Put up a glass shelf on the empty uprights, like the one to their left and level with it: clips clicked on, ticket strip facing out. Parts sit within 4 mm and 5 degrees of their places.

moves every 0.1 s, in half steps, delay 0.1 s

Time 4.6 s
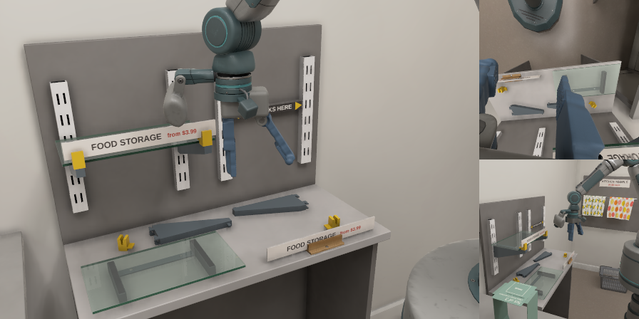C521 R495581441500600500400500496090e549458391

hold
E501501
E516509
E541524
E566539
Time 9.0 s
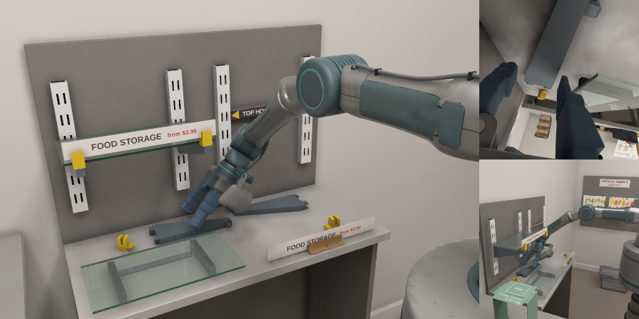C521 R465642500442577472543499410068e540542446

hold
R503508499
R504520502502500501500
R504528502
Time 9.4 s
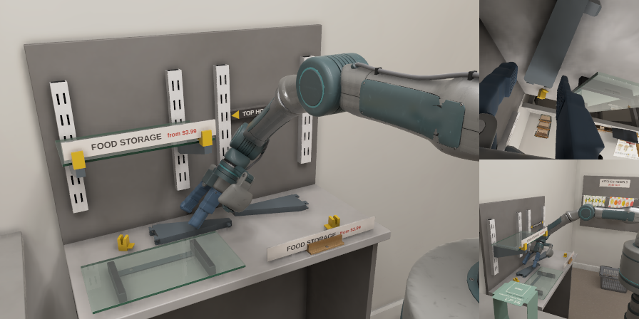C521 R465643500443577472543499410068e540544447

R501524503
R502514501
hold
hold
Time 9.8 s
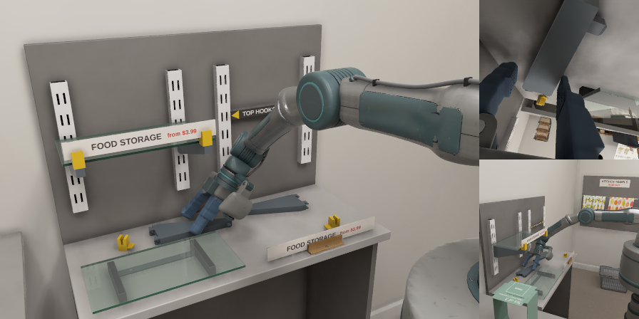C521 R465648501442577472543500410068e540549447

R502496496499500502460
R502496496499500502460
R504498497500500500460
R502496496502500501460
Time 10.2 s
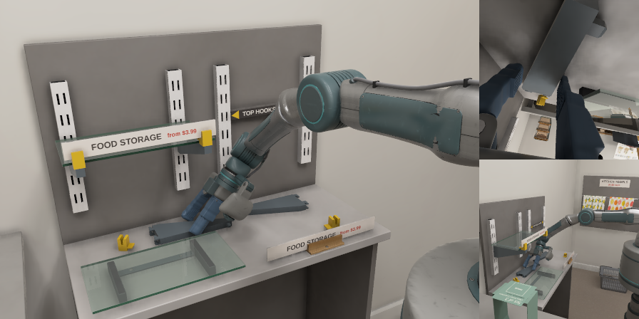C521 R465648501442576472543500410051e540549447

R502496496502500501490
R502496496500500500490
R502496496500500500490
hold
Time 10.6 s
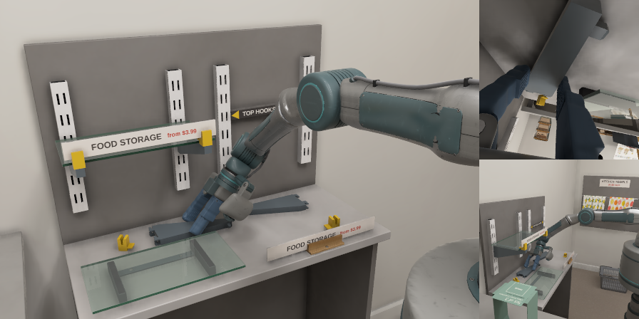C521 R465648501442577472543500410050e540549447

hold
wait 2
R507484499497502501500
R516470503495506502500
R540450510485516504500
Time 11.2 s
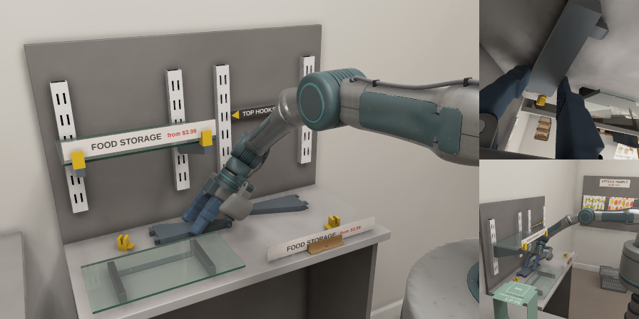C521 R465648501442576472543500410050e540548447

R564436513475526507500
R590426517466536511500
R603424519459542514500
R608424521455546516500
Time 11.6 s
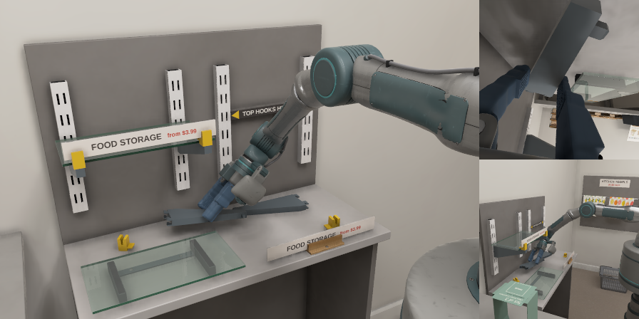C521 R476637504434570472527487405050e548536450

R606424525456546517500
R606424525456546516500
R607424528455544517500
R605424533456544516500
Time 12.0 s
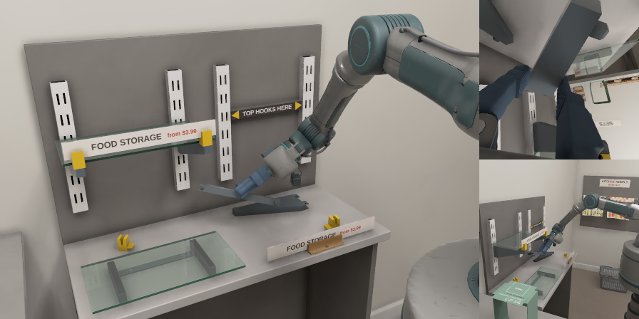C521 R500620509417551478496456410050e570522454

R605424535457542518500
R604424535454542519500
R606426538454540520500
R604426543454538522500
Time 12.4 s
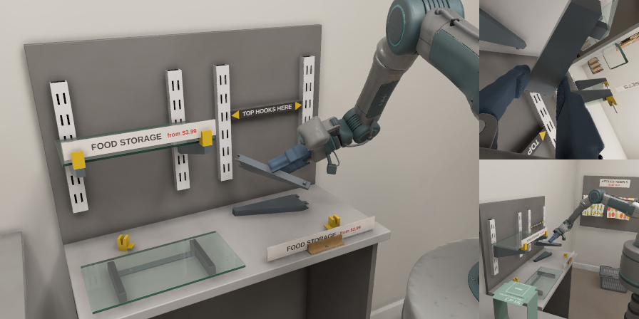C521 R521606516407536492479429433050e586516454

R604428543456538523500
R602428546455536527500
R603426549454536529500
R600430556455532532500
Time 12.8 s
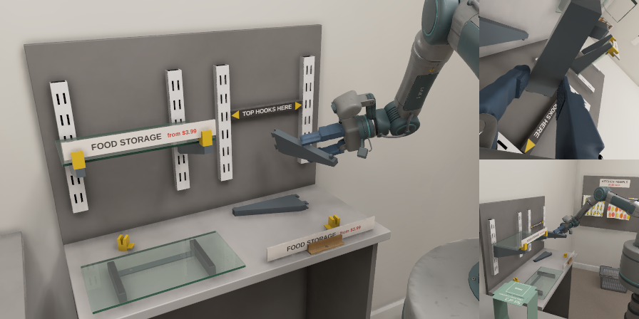C521 R539593524403522506478411461050e596513453

R593432560457530534500
R571444560465524530500
R549456559473516523500
R518474547485510514500
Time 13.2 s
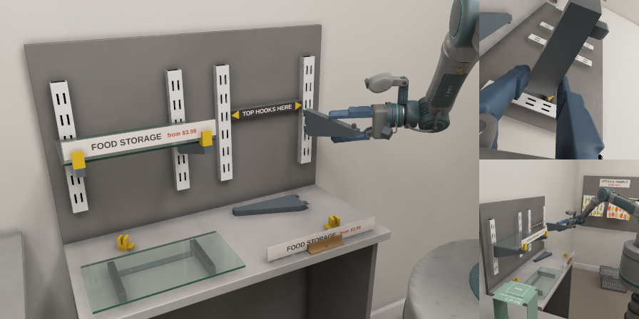C521 R558581536402505521493400493050e607516452

R500486533494506508500
R491492515
hold
hold
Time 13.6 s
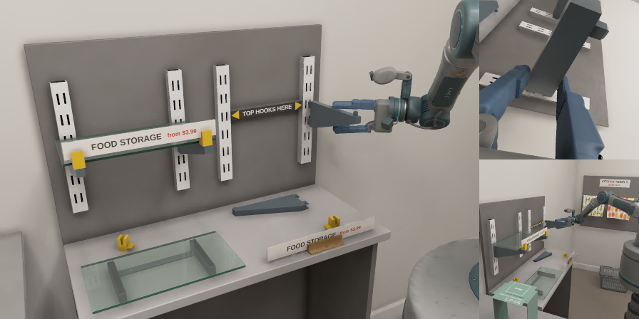C521 R560578544403500525500400500050e607520453

hold
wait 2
R495498497
hold
hold
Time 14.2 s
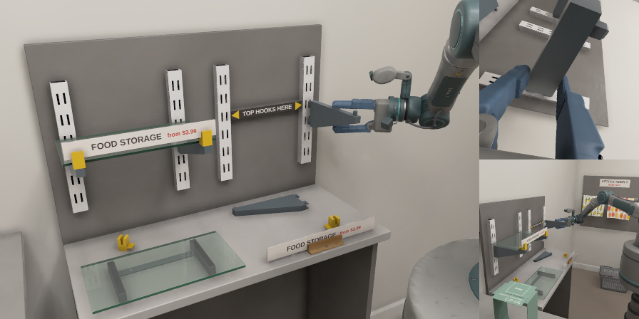C521 R560578544403500526500400500050e607520453

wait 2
R496496499
R494498500502498499500
R493498504
R493498506
